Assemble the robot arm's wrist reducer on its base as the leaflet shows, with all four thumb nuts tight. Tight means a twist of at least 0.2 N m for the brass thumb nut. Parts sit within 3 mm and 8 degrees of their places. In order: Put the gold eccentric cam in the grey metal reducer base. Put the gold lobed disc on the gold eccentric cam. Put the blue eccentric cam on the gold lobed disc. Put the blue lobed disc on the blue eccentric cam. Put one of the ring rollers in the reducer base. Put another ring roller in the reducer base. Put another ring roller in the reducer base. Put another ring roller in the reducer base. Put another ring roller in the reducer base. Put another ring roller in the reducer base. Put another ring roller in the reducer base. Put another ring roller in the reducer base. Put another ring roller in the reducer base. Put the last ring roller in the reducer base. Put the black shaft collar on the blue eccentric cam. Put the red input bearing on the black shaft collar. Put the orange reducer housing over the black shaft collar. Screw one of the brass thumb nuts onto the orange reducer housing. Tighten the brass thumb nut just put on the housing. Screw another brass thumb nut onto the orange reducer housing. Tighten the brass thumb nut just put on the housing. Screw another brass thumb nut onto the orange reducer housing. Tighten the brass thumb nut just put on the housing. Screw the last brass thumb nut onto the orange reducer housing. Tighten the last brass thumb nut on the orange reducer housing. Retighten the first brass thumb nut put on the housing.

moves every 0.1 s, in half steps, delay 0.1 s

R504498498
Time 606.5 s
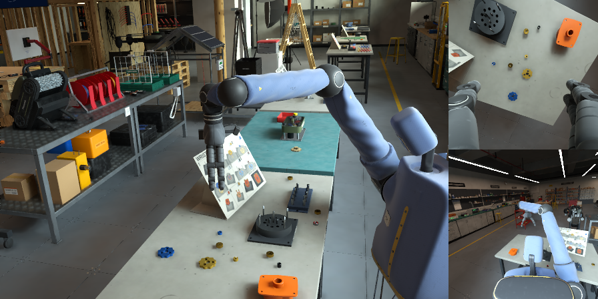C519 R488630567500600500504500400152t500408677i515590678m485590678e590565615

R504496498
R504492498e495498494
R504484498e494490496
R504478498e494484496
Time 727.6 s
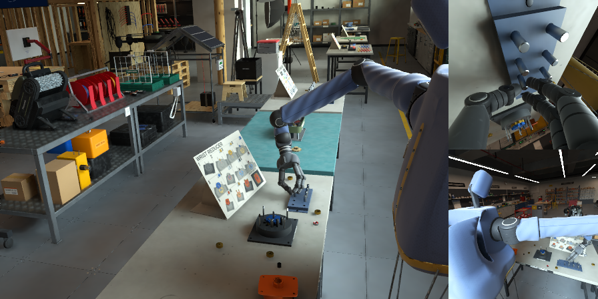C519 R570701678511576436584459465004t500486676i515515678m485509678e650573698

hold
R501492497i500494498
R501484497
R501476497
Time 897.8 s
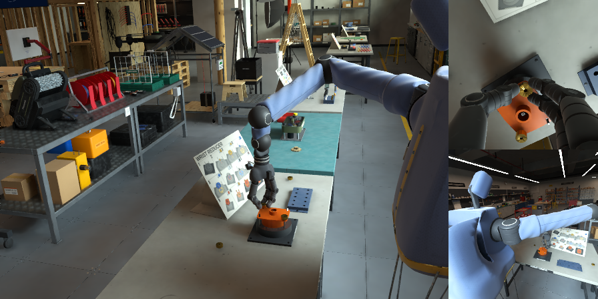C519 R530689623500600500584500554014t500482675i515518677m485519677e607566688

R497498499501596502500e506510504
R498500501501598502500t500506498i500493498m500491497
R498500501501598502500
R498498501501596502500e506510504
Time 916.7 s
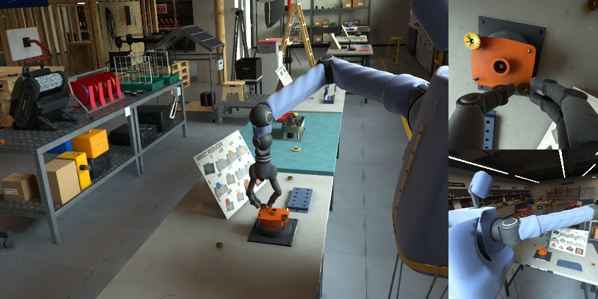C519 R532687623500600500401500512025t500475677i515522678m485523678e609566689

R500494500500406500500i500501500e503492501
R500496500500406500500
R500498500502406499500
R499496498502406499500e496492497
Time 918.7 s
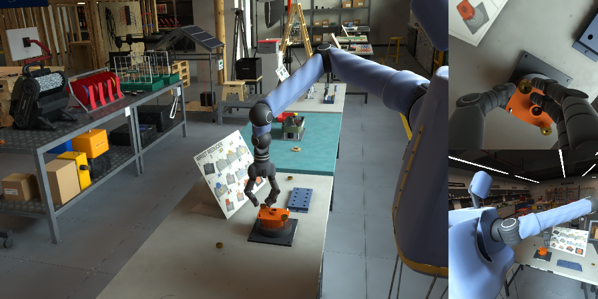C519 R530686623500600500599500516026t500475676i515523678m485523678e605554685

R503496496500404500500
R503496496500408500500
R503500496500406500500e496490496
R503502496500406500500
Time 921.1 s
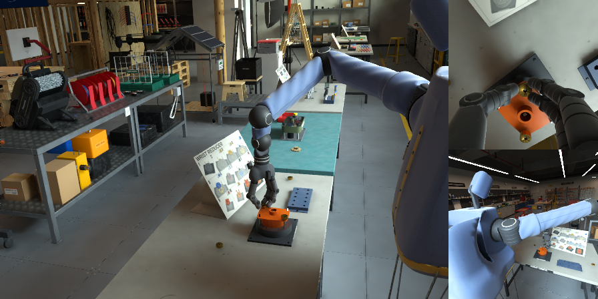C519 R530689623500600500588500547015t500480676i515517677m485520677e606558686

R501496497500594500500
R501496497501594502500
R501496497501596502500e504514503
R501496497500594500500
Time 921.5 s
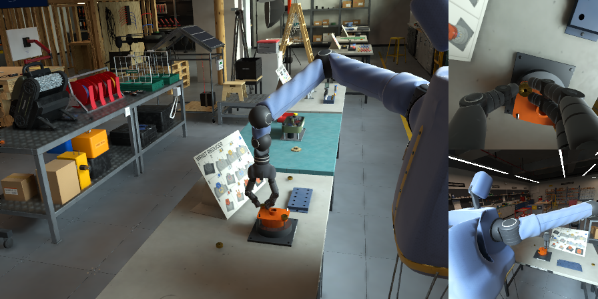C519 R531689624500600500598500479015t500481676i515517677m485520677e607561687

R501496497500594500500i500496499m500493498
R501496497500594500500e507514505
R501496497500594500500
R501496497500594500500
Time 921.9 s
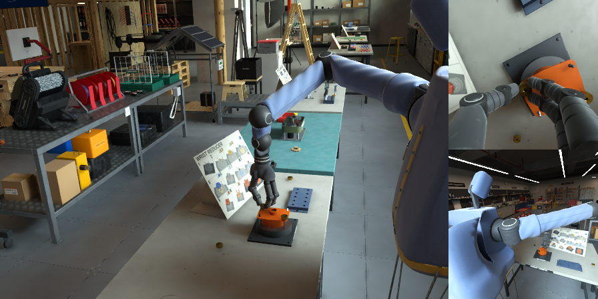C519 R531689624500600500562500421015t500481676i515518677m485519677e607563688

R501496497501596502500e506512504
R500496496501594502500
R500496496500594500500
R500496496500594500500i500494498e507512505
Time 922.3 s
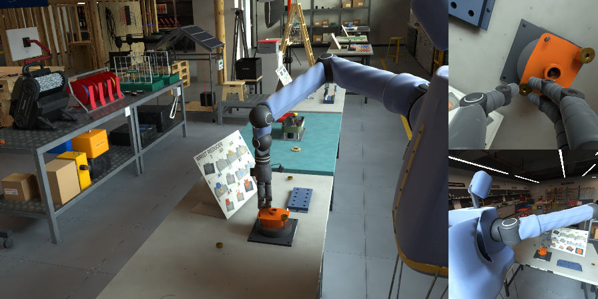C519 R531689624500600500496500400015t500481676i515518677m485518677e608565688

R500496496501594502500
R500496496501594502500e506510504
R500496496500596500500
R500496496500594500500
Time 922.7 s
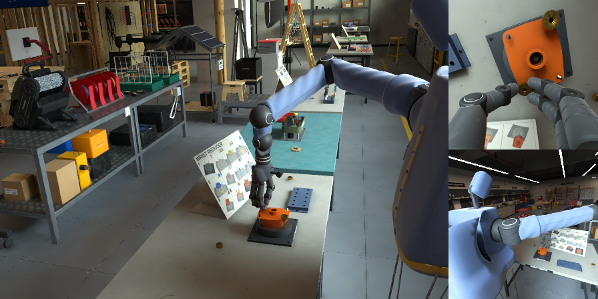C519 R532689624500600500432501426015t500481676i515517677m485518677e609567689

R500496496501592502500e506510504
R500496496501594502500
R498496496501594502500e507506505
R498496496501592502500
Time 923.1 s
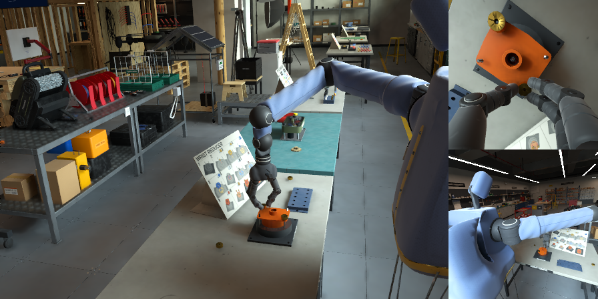C519 R532689623501600500401501487015t500480676i515517677m485518677e609569689

R498496496501582502500e499482498
R498496496498568501500t500506499i500497499m500497499e502478499
R498496496500542500500t500502500i500499500m500499500
R499496498501516502500t500499500i500501500m500501500
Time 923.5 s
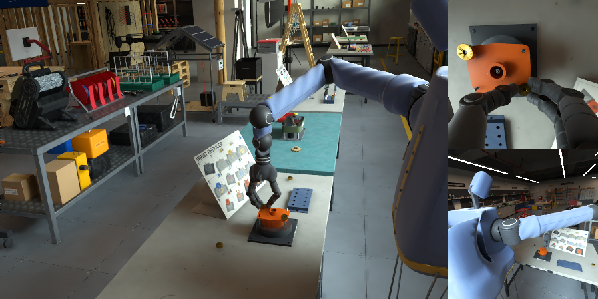C519 R532688623501600500409501541015t500480676i515517677m485518677e608567689

R499496498501504502500t500498499i500503500m500502500
Rt500498499i500504500m500503500
R501498497i500503500m500503500
hold
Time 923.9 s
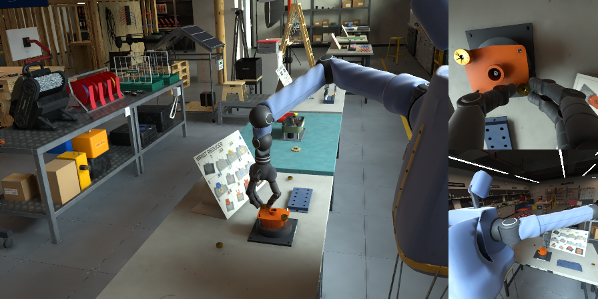C519 R532688623500600500411500545020t500477676i515519677m485519677e608567689

R503496496500496500500
R501494497500474500500
R502490499500446500500i500501500
R502488499500426500500t500499500i500502500m500501500e504488500
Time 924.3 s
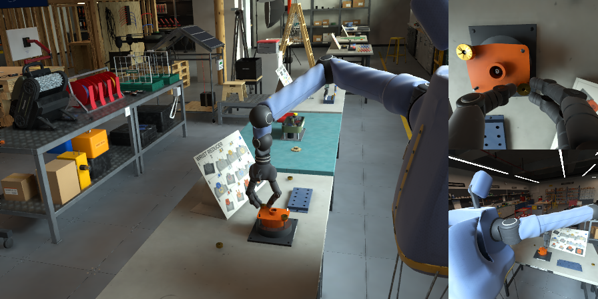C519 R532688623500600500405500533022t500477676i515521677m485521677e609567689

R502488499500414500500t500499501i500502501m500502501e504484500
R501492497500408500500i500502501e502490499
R502494499500406500500t500499501e502492499
R500496500502408499500
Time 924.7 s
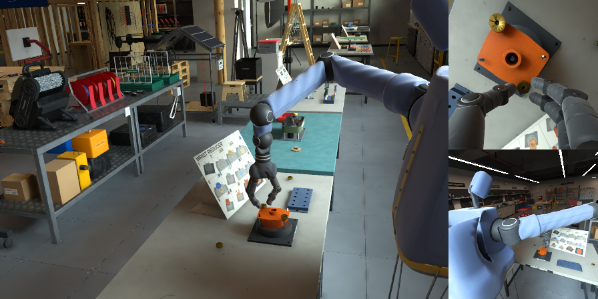C519 R532687623500600500405500469025t500476677i515523678m485523678e609564688

R500496500502408499500
R499498498500408500500e498492496
R499498498500408500500
R499496498500408500500
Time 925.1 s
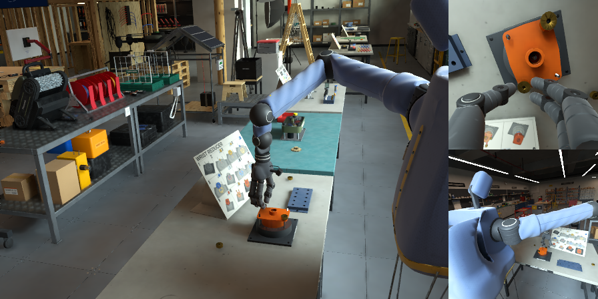C519 R531687624500600500446500416025t500475677i515523678m485523678e608562688

R502496499500408500500e499496498
R501498497500408500500
R499498498500408500500e496490496
R498498496502408499500
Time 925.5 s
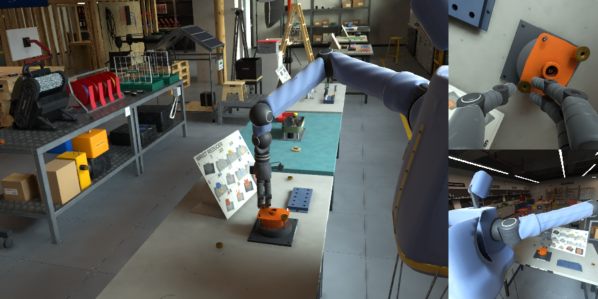C519 R531686624500600500504500400025t500475677i515523678m485523678e608560688

R498494496500406500500
R502496495500408500500e499490498
R503498496500408500500
R500496496500408500500
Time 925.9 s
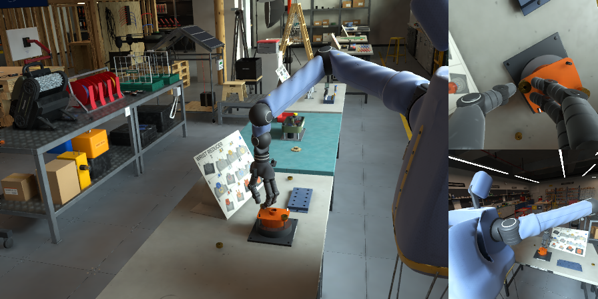C519 R531687624500600500566499425025t500475677i515523678m485523678e607557687

R500496496500408500500e496492496
R500496496500408500500
R500496496500408500500e499490498
R503498496500408500500
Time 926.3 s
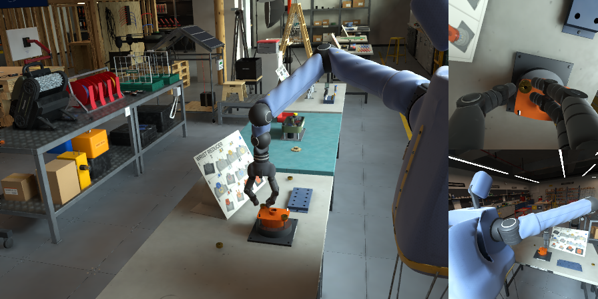C519 R530686623501600500599499485025t500475677i515523678m485523678e605555686

R503496496500408500500e498488496
R502496495500408500500
R502496495500408500500e499488498
R503498496500408500500
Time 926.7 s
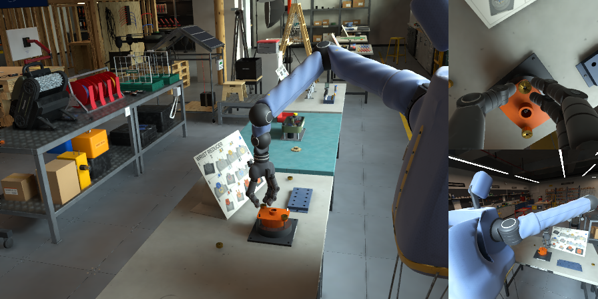C519 R531686623501600500581500558025t500475677i515523678m485523678e604552684

R503498496500408500500e499490498
R503498496500408500500
R503498496500408500500e498488496
R504502498500408500500
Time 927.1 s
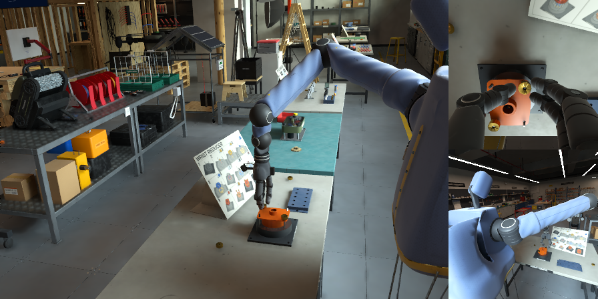C519 R531687623500600500526500597025t500475677i515523678m485523678e604549683

R504504498500410500500
R503504496500420500500e507524510
R504504498500434500500t500505500i500496500m500496500
R502504499500460500500i500490500m500495500
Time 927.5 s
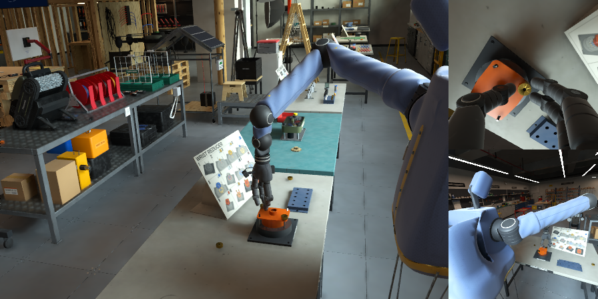C519 R531688622500600500470500595025t500475677i515523678m485523678e603549683

R499498498500482500500t500506500i500495500m500495500
R501496497t500501500i500494500m500495500
Rt500502499i500499499m500499499
Rt500506498i500496499m500496499
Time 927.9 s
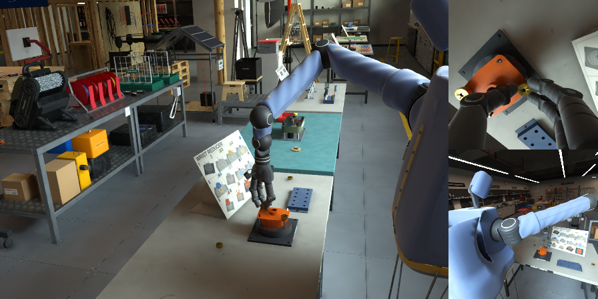C519 R531688623501600500452500588017t500479677i515517679m485519679e603550684

Rt500510496i500494497m500494497
R501498497500504500500t500511495i500493497m500493497
R501498497500526500500t500511496
R500496496501552502500i500493498m500493498e513532513
R500496496501572502500e514548515
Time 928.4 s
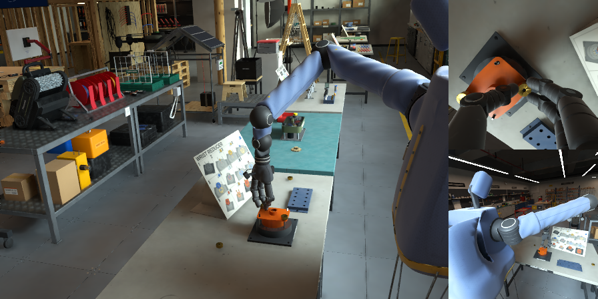C519 R531689623501600500464500593014t500480676i515515677m485518678e604551684

R499498498500582500500i500494498
R499498498500586500500i500492497
R498496496500590500500
R498498496500590500500e504512504
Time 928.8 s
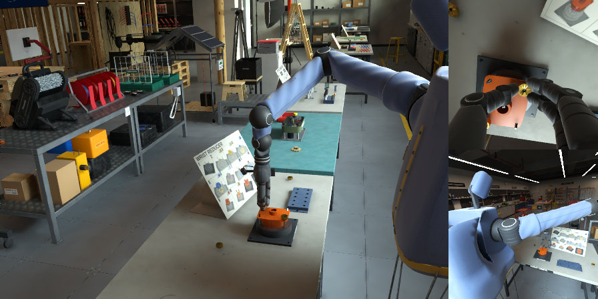C519 R531689623500600500516500599014t500481677i515515678m485518678e606558686

R499496498500592500500
R499496498501590502500
R499498498501590502500e507514505
R501496497500592500500
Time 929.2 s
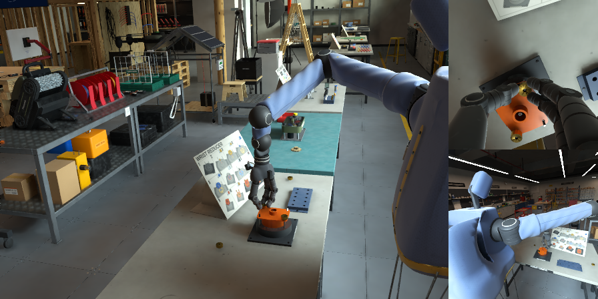C519 R531689623500600500580500561013t500481676i515516678m485518678e606561687

R501496497500590500500e499498498
R499498498500590500500
R501496497500590500500e503504501
R501496497500592500500
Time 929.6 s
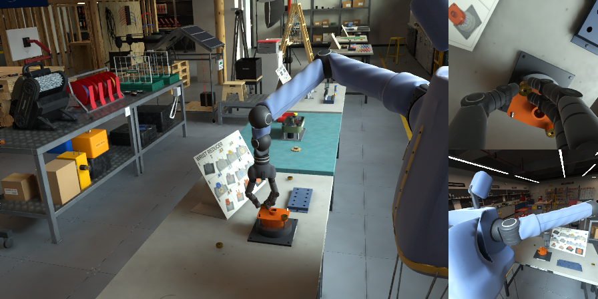C519 R531689623501600500600499497013t500481676i515516678m485518678e606561687

R501496497501590502500
R501496497501590502500e506512504
R501496497500590500500
R500496496500590500500
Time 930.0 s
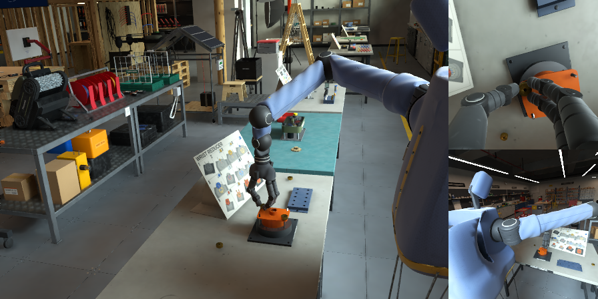C519 R531689624500600500576500435013t500481676i515516678m485518678e607563688

R500496496500590500500e504514503
R500496496500592500500
R500496496501592502500
R500496496501590502500e506510504
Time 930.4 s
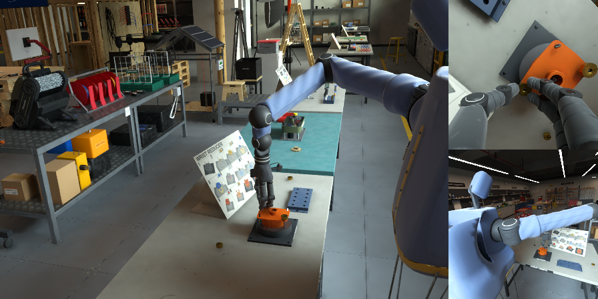C519 R531689624501600500527500404013t500481676i515516678m485518678e608565688

R500496496500590500500
R500496496500592500500
R500496496500592500500e506514504
R500496496501592502500
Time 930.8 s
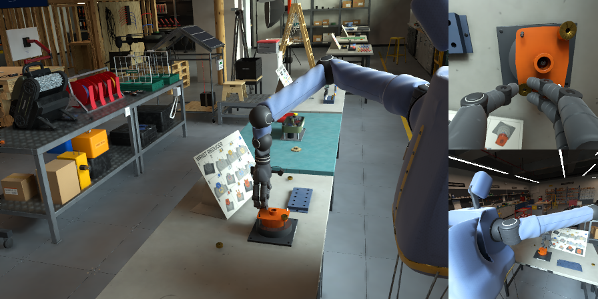C519 R532689624501600500462500408013t500481677i515516678m485518678e609567689

R500496496501590502500e503498501
R498496496500580500500e500490500
R498496496500568500500t500508497i500495498m500494498
R499496498501544502500t500503499i500498499m500498499
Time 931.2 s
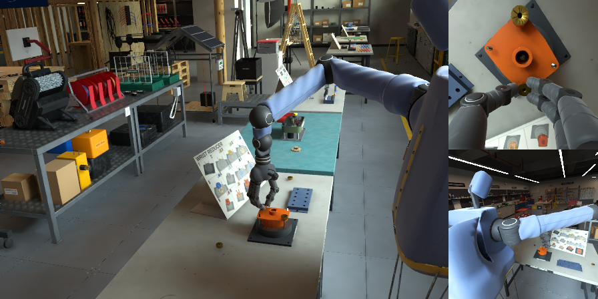C519 R532689623501600500414501449013t500480677i515515678m485517678e608567689

R499496498501520502500t500499500i500501500m500501500
Rt500499500i500503500m500502500
Rt500498500i500504500m500503500
Rt500497500i500504500m500505500
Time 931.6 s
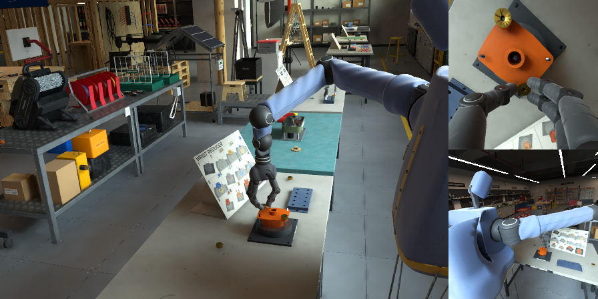C519 R532689623500600500405500468017t500478677i515516678m485518678e609568689

Rt500496499i500507500
Ri500506500
Rt500500499i500504500
R503496496500496500500t500501500i500501500
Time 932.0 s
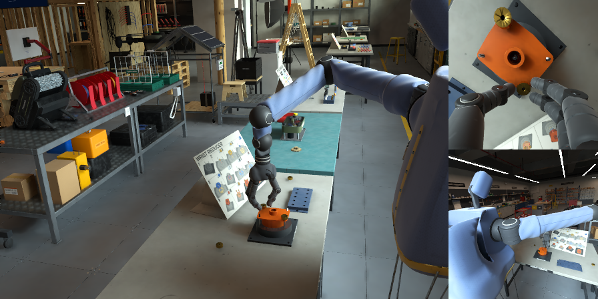C519 R532689623500600500405500468027t500474676i515524678m485523678e609568689

R502494499500476500500
R503492501500450500500e508492503
R501490502500430500500e504488500
R499488498500420500500e502490499
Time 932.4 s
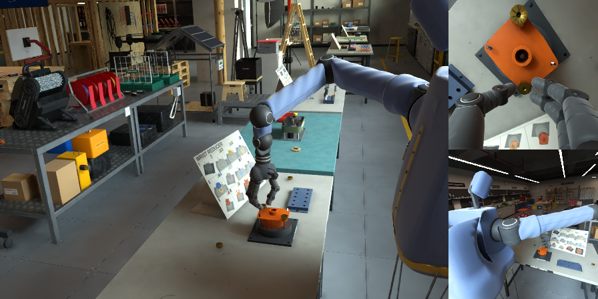C519 R532688624500600500416500446026t500475676i515524678m485523678e609567689

R498490496500414500500e503492501
R499494498500414500500e503494501
R499498498500414500500
R498500496502414499500e495494498
